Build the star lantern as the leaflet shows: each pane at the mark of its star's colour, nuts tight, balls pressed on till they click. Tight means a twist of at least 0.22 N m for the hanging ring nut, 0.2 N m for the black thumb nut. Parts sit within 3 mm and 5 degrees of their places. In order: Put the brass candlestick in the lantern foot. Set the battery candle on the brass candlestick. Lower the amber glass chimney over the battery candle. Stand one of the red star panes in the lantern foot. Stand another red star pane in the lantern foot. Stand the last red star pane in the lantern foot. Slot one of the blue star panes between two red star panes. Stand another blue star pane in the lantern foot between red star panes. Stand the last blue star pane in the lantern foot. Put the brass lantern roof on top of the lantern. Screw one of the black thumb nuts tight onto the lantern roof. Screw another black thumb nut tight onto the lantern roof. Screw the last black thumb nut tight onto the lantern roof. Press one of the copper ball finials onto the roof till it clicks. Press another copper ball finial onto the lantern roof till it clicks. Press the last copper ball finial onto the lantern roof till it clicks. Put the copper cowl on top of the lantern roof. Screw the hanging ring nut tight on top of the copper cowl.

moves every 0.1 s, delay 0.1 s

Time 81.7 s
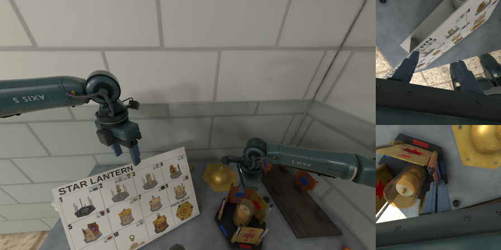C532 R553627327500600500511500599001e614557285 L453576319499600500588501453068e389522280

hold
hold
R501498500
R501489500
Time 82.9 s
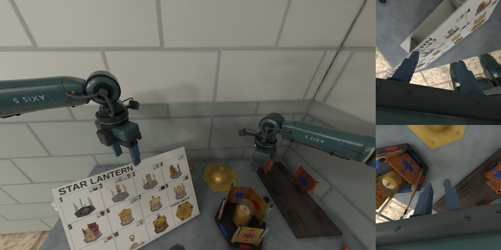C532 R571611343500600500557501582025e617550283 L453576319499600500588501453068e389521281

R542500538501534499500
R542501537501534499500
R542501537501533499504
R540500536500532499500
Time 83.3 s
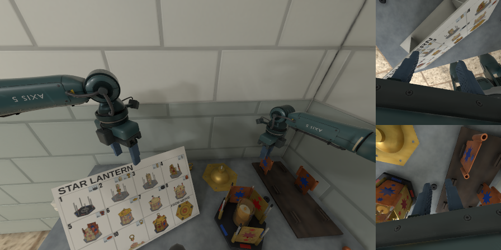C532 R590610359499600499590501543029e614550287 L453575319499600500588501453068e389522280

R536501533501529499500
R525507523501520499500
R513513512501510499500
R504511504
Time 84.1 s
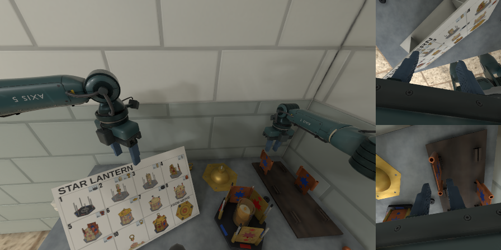C532 R603614371500600499600500506029e603553296 L453575319499600500588501453068e390522280

hold
R501510500501500500500
R502519500
R502524500
R501523500
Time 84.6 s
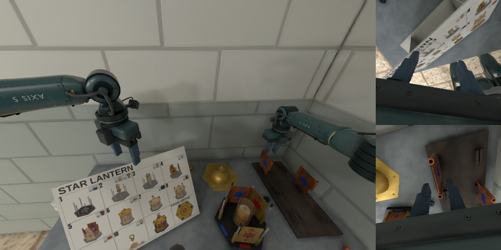C532 R604618371500600500600500506029e603554296 L453575319499600500588501453068e390522281

R501521500
R501517500
R500510500
hold
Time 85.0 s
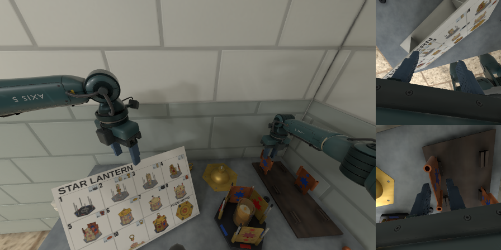C532 R604627371500600500600500506029e601558297 L453575319499600500588501453068e390522280

hold
R500500500501501500471
hold
R500500500500500500500
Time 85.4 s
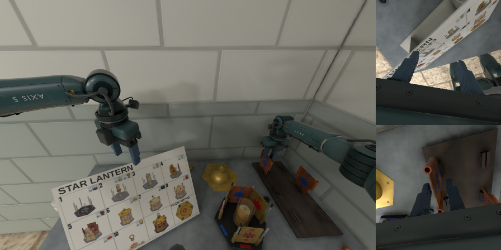C532 R604628371500600501600500505023e601559297 L453575319499600500588501453068e390522280

hold
hold
hold
hold
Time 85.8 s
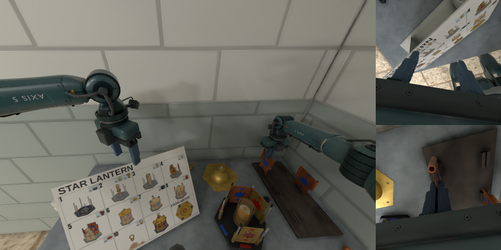C532 R604628371500600501600500506001e601559297 L453575319499600500588501453068e390522280

hold
R500489500
R499477499
R495464496500499500500
R490458490
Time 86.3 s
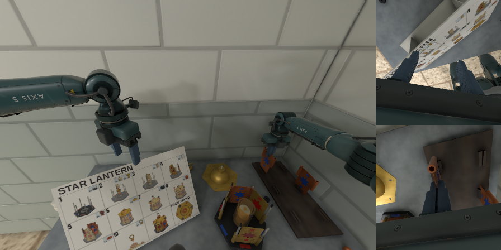C532 R604622370500600501600500506001e603557296 L453575319499600500588501453068e389522280

R482459481500498500500
R474466473500496500500
R467474467500495501500
R464478464499495501500
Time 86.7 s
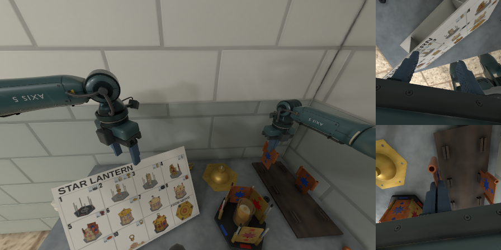C532 R595605362501600501599499511001e611550289 L453575319499600500588501453068e389522280

R463479463499495501500
R463480463499494500500
R463480463499494500500e507490492
R463480463500495501500
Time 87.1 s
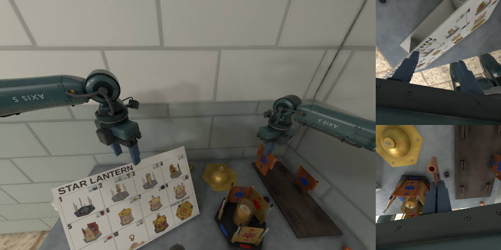C532 R579597346501600501598499519001e618547282 L453575319499600500588501453068e389522280

R463479463499495501500
R463480463499495501500
R463480464499494501500
R463480464499494500500
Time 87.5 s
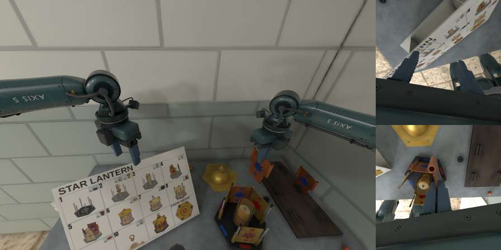C532 R563588330500600501596500526001e619544280 L453576319499600500588501453068e390522280

R463479464500495500500
R463480464500495501500
R463482464499494501500
R464486464499494500500
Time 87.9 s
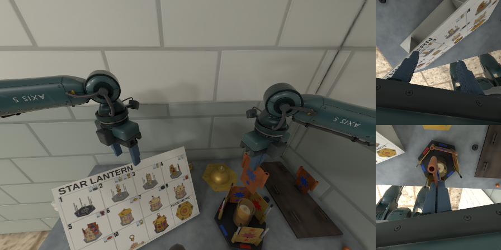C532 R547580315500600502594500534001e616541284 L453576319499600500588501453068e390522281

R470504471499496500500e485495516
R478522479499497501500
R489527489
R497521496
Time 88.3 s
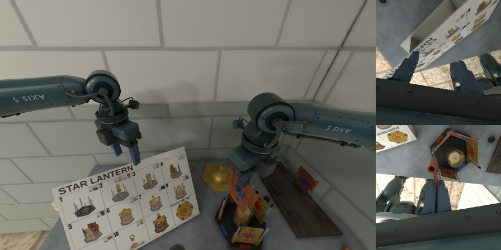C532 R536584304500600501592500540001e610539290 L453576319499600500588501453068e390522281

R499512499
hold
hold
hold
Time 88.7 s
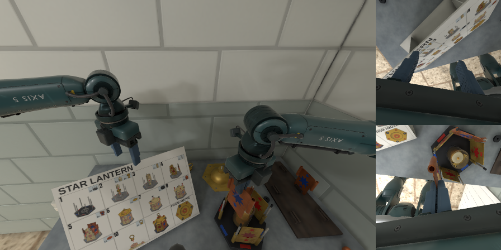C532 R536588303500600501592500540001e610542291 L453576319499600500588501453068e390522280

R500508500
R499519499
R499528499
R499532500
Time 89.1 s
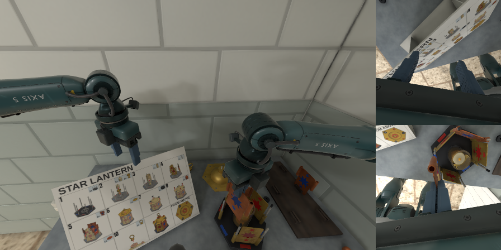C532 R536594303500600500592500540001e610544291 L453576319499600500588501453068e390522281

R500528500
R500520500
R500510500
hold
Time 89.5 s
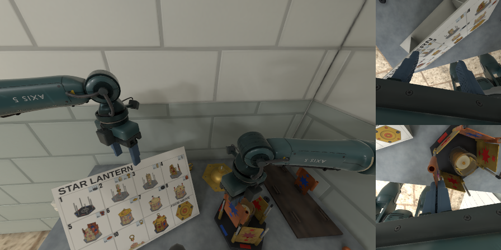C532 R535605303500600500592500540001e610550291 L453576319499600500588501453068e389522280

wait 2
R500501499
R500504499
R500505500500499500500
R500505500
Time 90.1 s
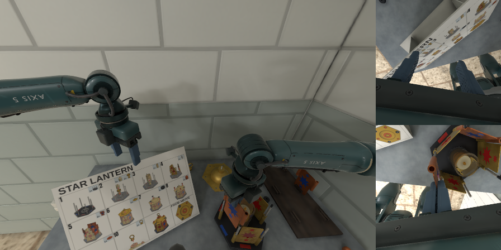C532 R535606303500600501592500540001e610551290 L453576319499600500588501453068e390522280

R500504500
R500504500
R500504500
R500504500
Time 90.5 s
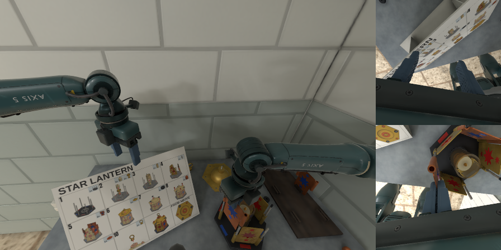C532 R535608303500600501591500541001e610552290 L453576319499600500588501453068e390522280

R500505500
R500505500
hold
hold
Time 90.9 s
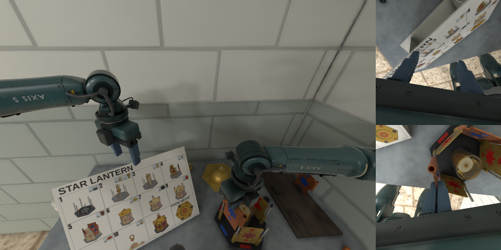C532 R535611303500600501591500541001e610553290 L453576319499600500588501453068e389522280

hold
R500511500500500501500e500501499
R499522500
R499529499
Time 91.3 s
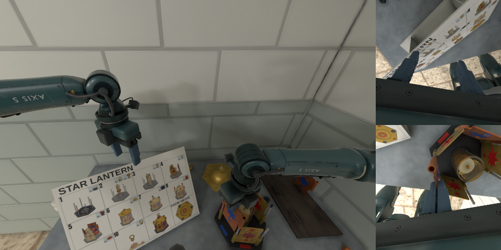C532 R535614303499600501591500540001e610554290 L453576319499600500588501453068e390522281

R499530499
R499524499
R499515499
R499507499
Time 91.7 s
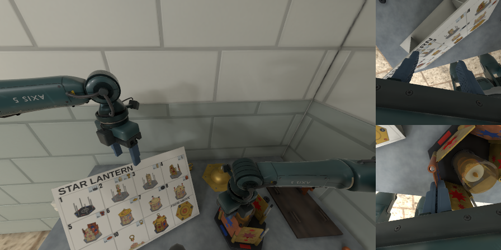C532 R535626303500600501592500540001e609559290 L453576319499600500588501453068e389522280

hold
hold
hold
R499500499500500500517
hold
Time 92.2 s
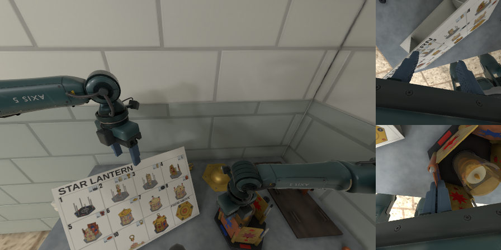C532 R535627303500600501592500540002e609560290 L453576319499600500588501453068e389522280

hold
hold
R500494501
R500483501
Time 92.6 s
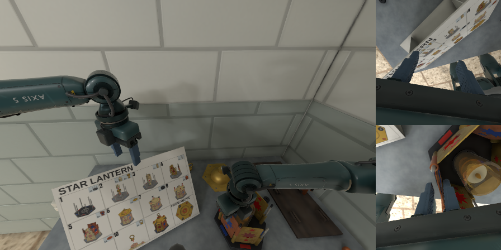C532 R535627303500600501592500540018e609560290 L453576319499600500588501453068e389522280

R506475503500501500500
R516472506500502500500
R530478512499503500505
R543488517499504500500
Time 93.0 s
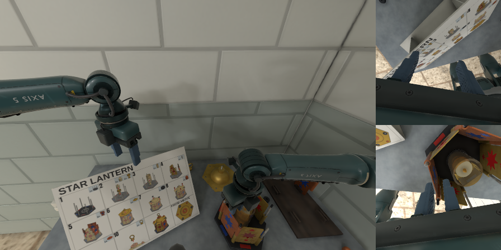C532 R540616305499600501592500538019e612556288 L453576319499600500588501453068e390522281

R550496521500505500500
R553498522500505500500
R554499522500506500500
R553499521500506500500
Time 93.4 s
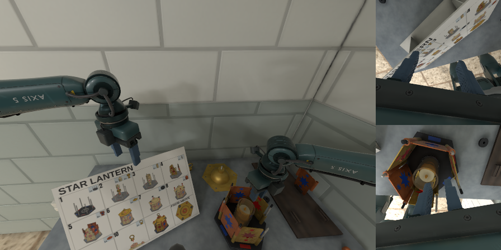C532 R562614314499600501595501531023e623551273 L453576319499600500588501453068e389522281

R553499522500505499504
R553498522500505499500
R554498522500506499500
R554498522500506499500
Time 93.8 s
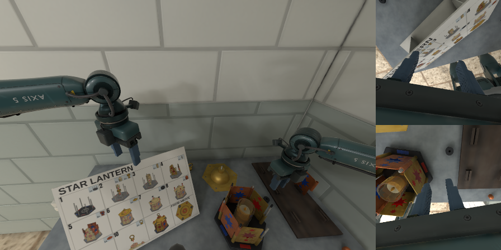C532 R585613323499600500597501523027e628549262 L453576319499600500588501453068e389522280

R554499522500505500500e502495497
R553499522500505500500
R554498523500505499500
R553498522500505499504
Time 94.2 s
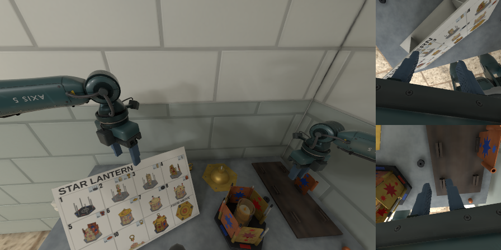C532 R609613333498600500599502515027e629548260 L453576319499600500588501453068e389522281

R552498522500506499500
R550498521500505499500
R539503516501504499500
R524511510
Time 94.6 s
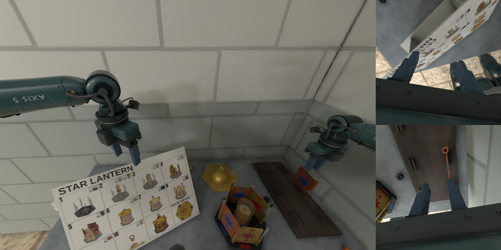C532 R631612341498600500600502508031e627549266 L453576319499600500588501453068e389522280

R511512505500501499500
R503506502
R500501501500500499503
hold
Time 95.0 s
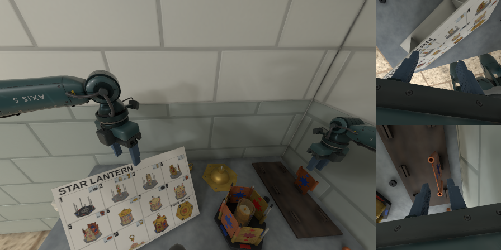C532 R635615343499600500600501506032e625550269 L453576319499600500588501453068e389522280

R499500500500500500496
hold
hold
hold
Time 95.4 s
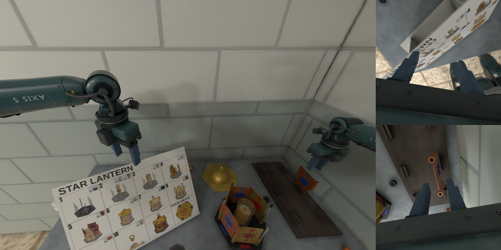C532 R635615343499600500600501506030e625550269 L453576319499600500588501453068e389522281

R500509500501501500500
R499518500
R499523499
R499522500
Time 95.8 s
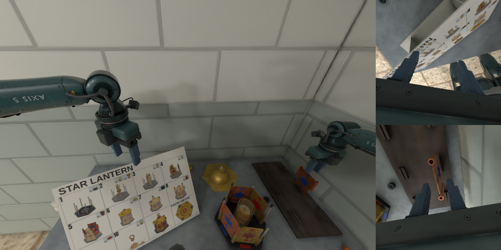C532 R635620343499600501600501505030e625551269 L453576319499600500588501453068e389522281

R499519500
R500516500
R500509500
R500503500
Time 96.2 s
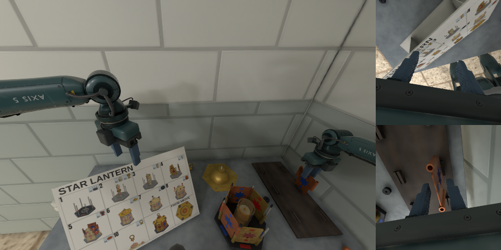C532 R635628343499600500600501505030e624554271 L453576319499600500588501453068e390522281

hold
R500500500500500500470
hold
hold
